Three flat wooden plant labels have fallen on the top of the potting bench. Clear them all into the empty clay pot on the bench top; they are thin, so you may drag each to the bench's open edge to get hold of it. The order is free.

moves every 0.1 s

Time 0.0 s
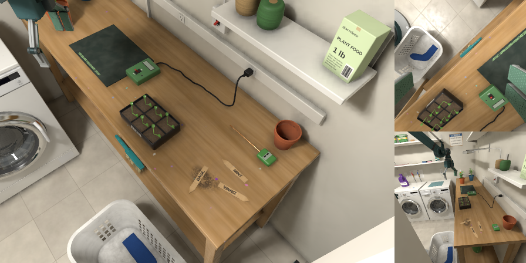C557 R387659434500600500508500600164e369499304

hold
R505500498500499500500
R513500494500497500500
R526500486500493500500
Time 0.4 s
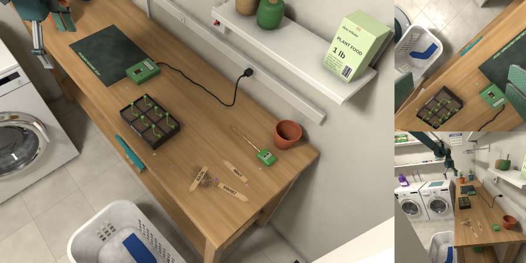C557 R391660432500600500504500600164e370499303

R539500479500489500500
R549501473500487500500
R552501469500486500500
R551502466499486500500
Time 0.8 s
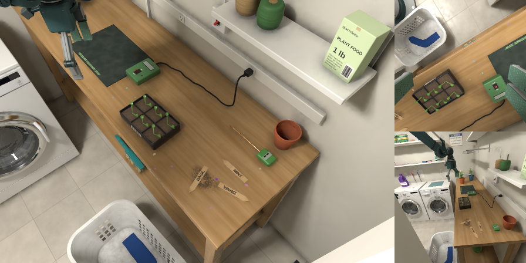C557 R412660420499600501483499599164e378495296

R551503465499487499500
R549504464499487498500
R548504462499486498500
R548505462499486498500
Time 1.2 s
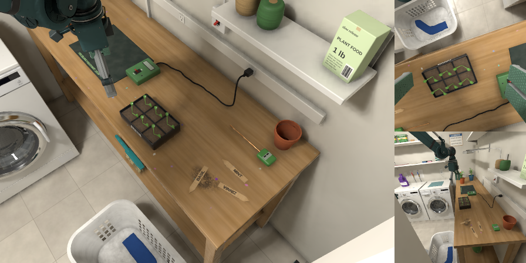C557 R432662406499600501465498594164e386493289

R547507461498487499500
R546508459498487499500
R546510459499487498500
R544511458499487498500
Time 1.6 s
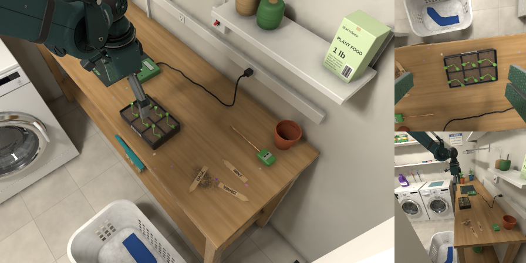C557 R452665388499600502446498584164e394491283

R543514459498487498500
R540515461498488498500
R535516464498490498500
R527513472498493498500
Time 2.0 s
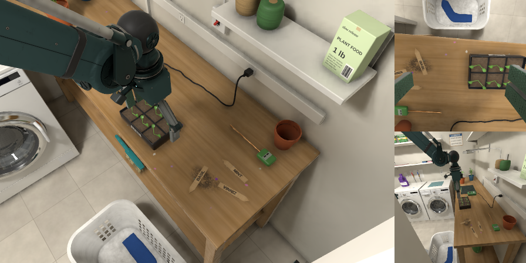C557 R471672369499600502430498571164e402492279

R518509482498495499500
R508505491
R503502497
hold
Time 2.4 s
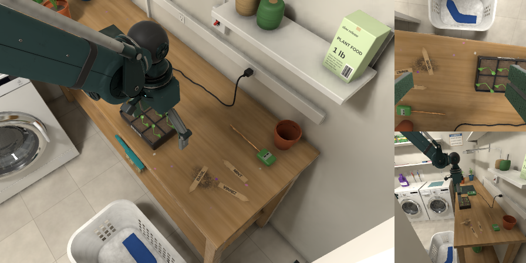C557 R475674366499600501428499569164e405493278

R500500501499500499500
hold
R499500500
hold
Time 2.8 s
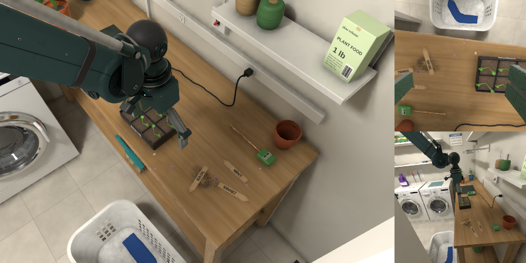C557 R475674366500600500428500569164e405493278

R499500500
hold
hold
R503503496500499500460
R507506492500498500460
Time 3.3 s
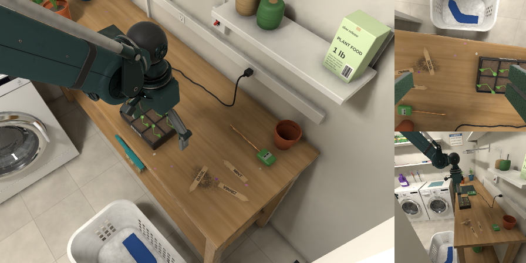C557 R476675365500600500427500568164e405493278

R514511485500496500460
R519516480500495500500
R521520478500495500500
R520522477499495500500
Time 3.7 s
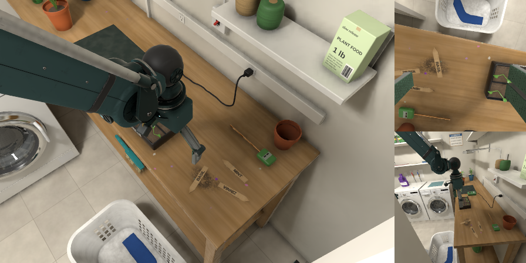C557 R482682357499600501422499563164e412496278

R520524478499495499500
R520526479499495499500
R518527480499495500460
R517529482499495500460
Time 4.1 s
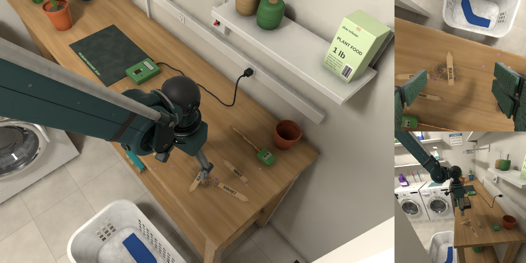C557 R492695347499600501417499556124e422501280

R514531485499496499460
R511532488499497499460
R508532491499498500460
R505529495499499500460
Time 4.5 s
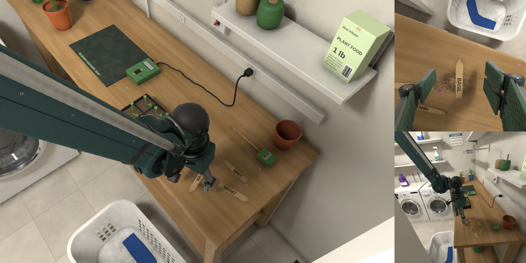C557 R497710342500600501415499552085e432510284

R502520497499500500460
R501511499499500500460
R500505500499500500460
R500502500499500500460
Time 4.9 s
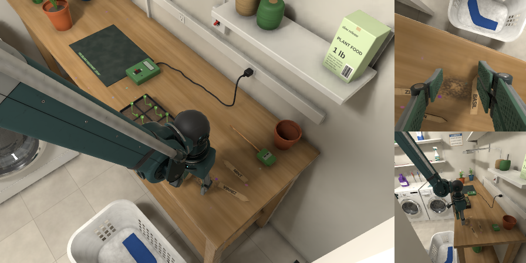C557 R497714341500600500414500552067e436514287

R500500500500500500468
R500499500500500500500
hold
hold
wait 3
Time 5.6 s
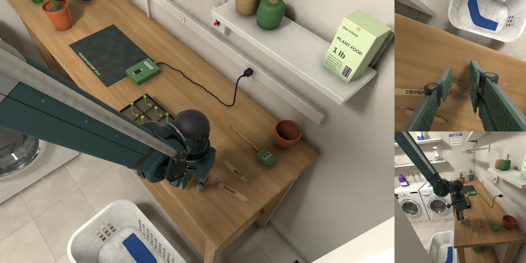C557 R497714341500600500414500552035e435514287

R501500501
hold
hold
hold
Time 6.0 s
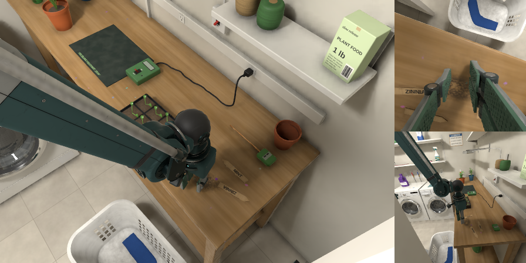C557 R497714342500600500414500552035e436514287

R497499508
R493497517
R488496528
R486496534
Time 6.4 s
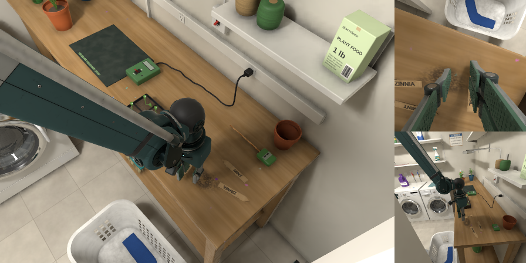C557 R494713349500600500414500552035e433514290

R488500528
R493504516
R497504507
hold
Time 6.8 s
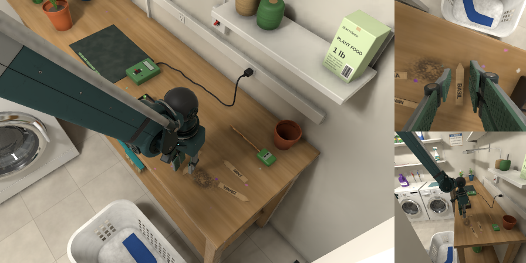C557 R491714357500600499414500552035e430516295

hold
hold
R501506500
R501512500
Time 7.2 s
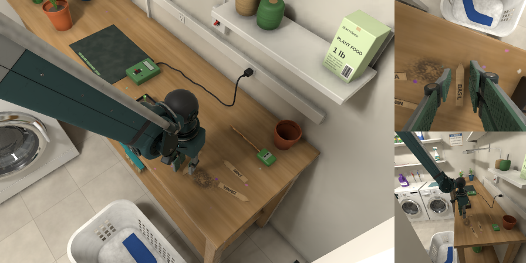C557 R491716357500600500414500552035e431517295

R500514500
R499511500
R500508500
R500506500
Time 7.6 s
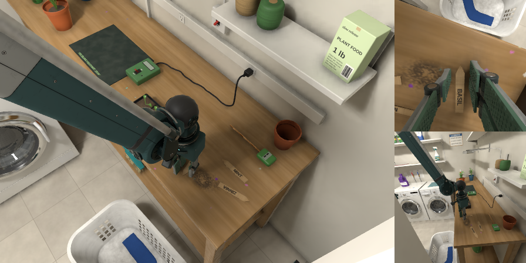C557 R491720357500600500414500552035e434520298

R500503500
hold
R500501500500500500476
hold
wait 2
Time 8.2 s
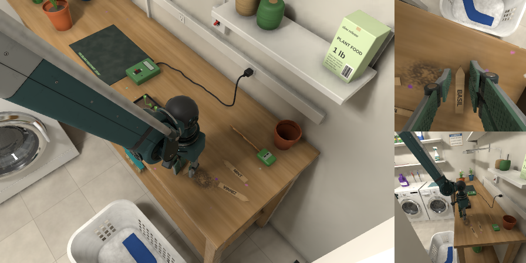C557 R491721357500600500414500552035e434521298

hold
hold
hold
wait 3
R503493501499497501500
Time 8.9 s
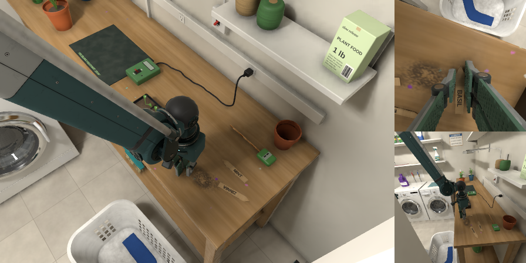C557 R491721357500600500414500551017e434521298

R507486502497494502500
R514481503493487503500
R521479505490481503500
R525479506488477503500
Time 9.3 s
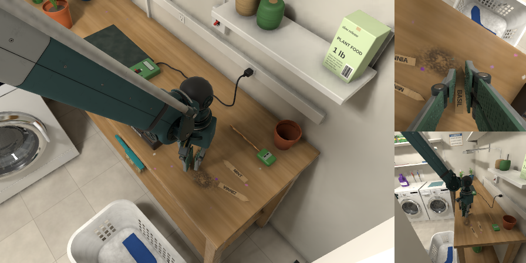C557 R498712359496599488405499530017e434520297

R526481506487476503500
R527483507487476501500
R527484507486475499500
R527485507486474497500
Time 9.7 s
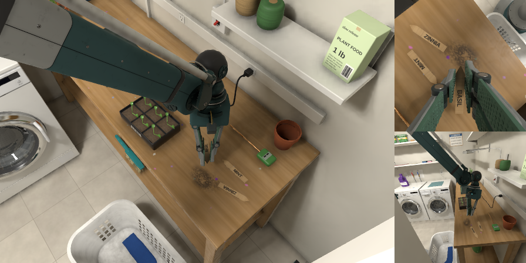C557 R510704362501595468400499493017e435525303

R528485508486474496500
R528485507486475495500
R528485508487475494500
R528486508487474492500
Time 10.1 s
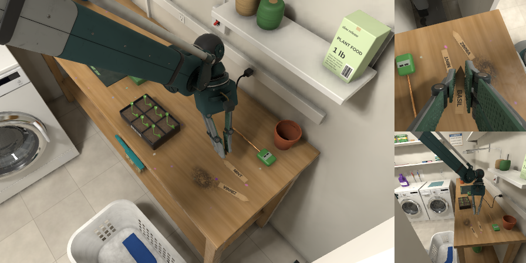C557 R521698365517588456408498461017e433530309

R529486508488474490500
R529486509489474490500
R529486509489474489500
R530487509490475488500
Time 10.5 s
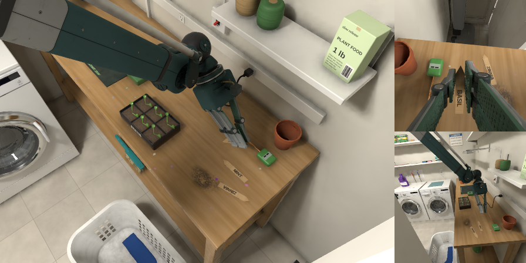C557 R535691369549574455433499426017e430531313

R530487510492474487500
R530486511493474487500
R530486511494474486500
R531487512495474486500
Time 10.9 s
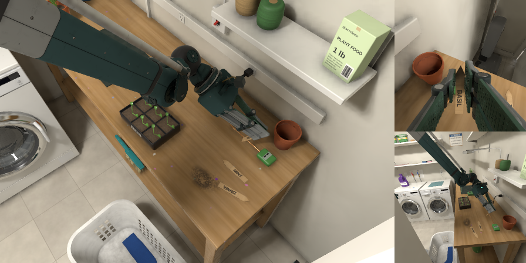C557 R549685373575559471465499406017e428530312

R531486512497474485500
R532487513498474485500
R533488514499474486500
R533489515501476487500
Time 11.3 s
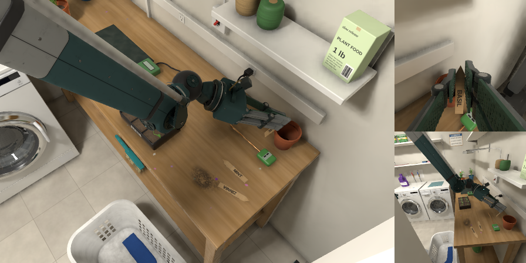C557 R562681379590544496497499400017e433530309

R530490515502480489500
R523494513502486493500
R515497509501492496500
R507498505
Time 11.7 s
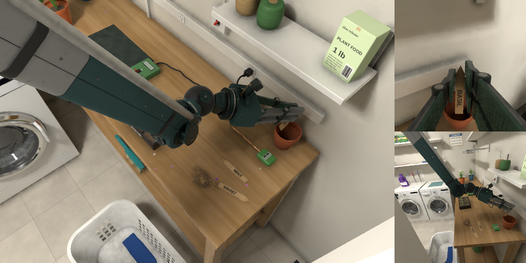C557 R572678384593534516517500401017e439533306

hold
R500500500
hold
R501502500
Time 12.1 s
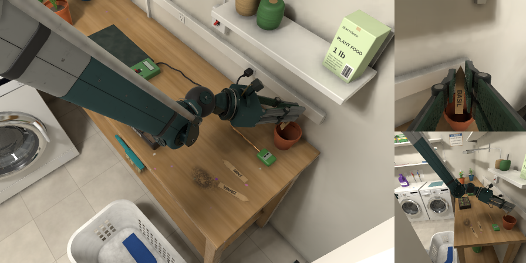C557 R573678385593533517518500402017e440533306

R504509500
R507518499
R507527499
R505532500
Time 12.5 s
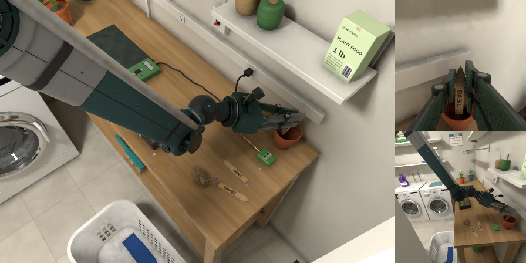C557 R575685384593532517518500402017e444539308

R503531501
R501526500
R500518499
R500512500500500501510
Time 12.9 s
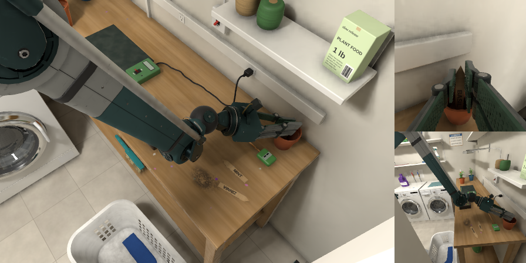C557 R576697384593532517518500402017e448549312

R499505500500500501508
hold
R500500500
hold
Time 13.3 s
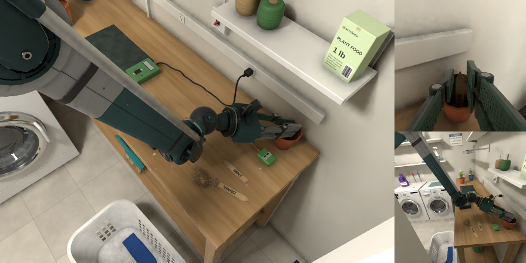C557 R576698385593533517518500402025e448549312

hold
hold
hold
hold
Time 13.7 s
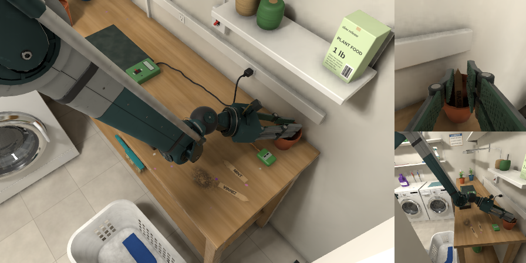C557 R576698385593533517518500402025e448549312

R494494499
R487487497500500501511
R476480491499502504500
R471479484499505507500
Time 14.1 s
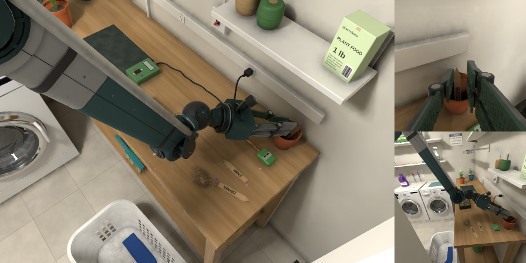C557 R568692382592537515516500401025e444542311

R474489477498509513500
R481504472498512519500
R483512470499513522500
R482513469500514523500
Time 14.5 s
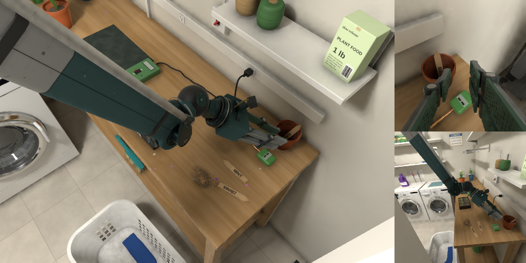C557 R559693369579561500499501400036e437528304

R483513470500514523500
R483514470501513523500
R483514469503513523500
R483514470504514523500
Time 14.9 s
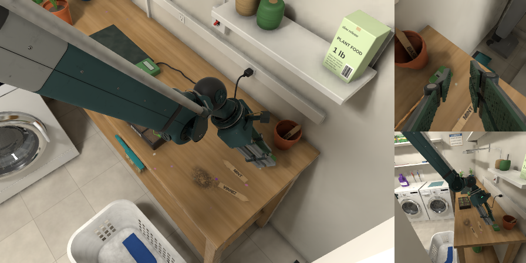C557 R551699356554583489478501402036e437522296

R483515470505514523500
R483515470507513523500
R483516470508513522500
R484517471508513522500
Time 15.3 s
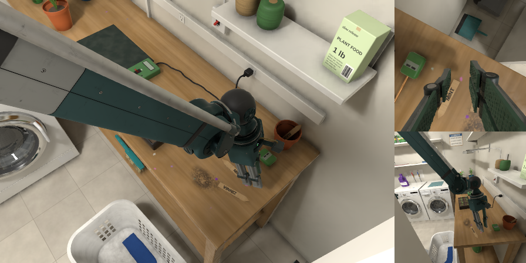C557 R543706342523597491459501409036e443520287

R485517474508512520500
R488516477508510517500
R491513484506507512500
R496511490504504508500
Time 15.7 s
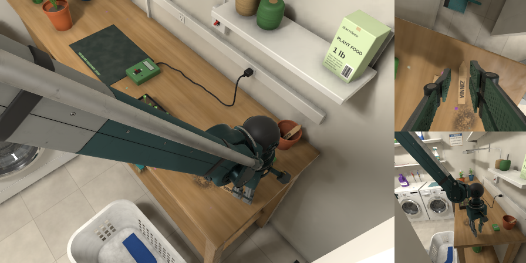C557 R538712334504600499448501414036e451523280

R498507496
hold
R500500500
hold
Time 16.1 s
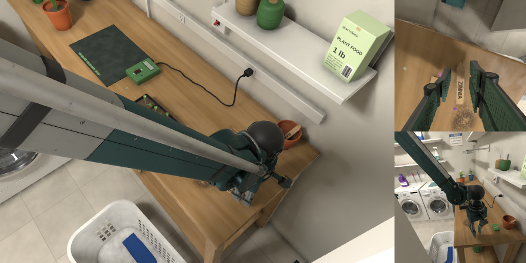C557 R538714333500600500447500415036e453524279

R501501500
R501506499
R502512498
R501514499
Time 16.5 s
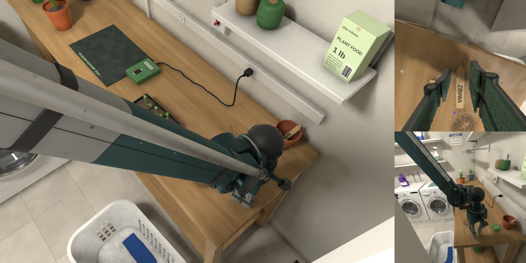C557 R538717333500600500447500415036e454526280

R500512500
R500509500
R501507500
hold
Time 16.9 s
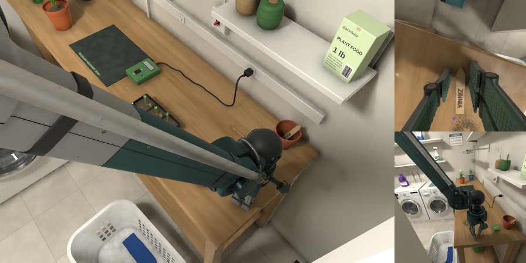C557 R538721333500600500447500415036e456529281

R500501500500500500490
R500501499500500500475
hold
R500501500
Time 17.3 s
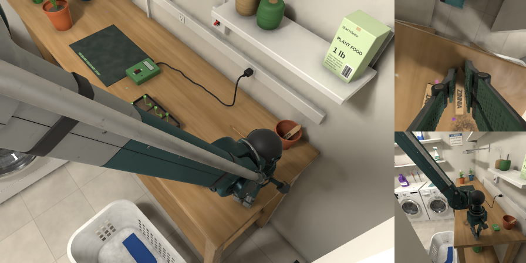C557 R538721333500600500447500415017e456529281

hold
hold
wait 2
R502492502499499498500
R505483506498497496500
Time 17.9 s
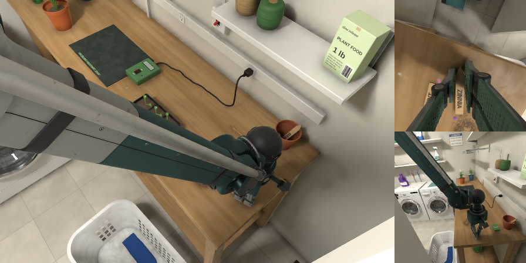C557 R539720333501600500448500415017e455528281

R511474515495494491500
R518469524492490485500
R521466530490488481500
R523467532491487477500
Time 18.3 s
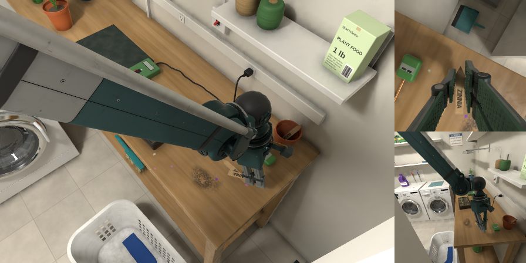C557 R547705344523597489462499408017e447522286

R524471533493486476500
R524471533494486476500
R524473533495486475500
R524474534496486474500
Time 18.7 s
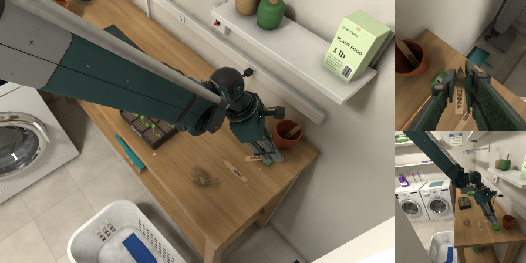C557 R558692358556582489481500402017e438520293

R524475534497486474500
R525476534498486475500
R525477534499486475500
R524479534501486474500
